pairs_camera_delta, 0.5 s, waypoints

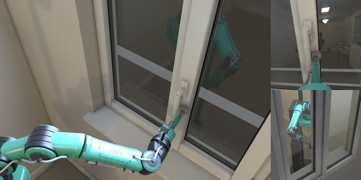R 189 71 958, 55 -59 60, 84 39 -39, 40. Camera 2130, 1 -71 -71

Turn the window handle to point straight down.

position x=-15 y=+55 z=-53 rotation rx=+0.5 ry=+4.8 rz=+4.4
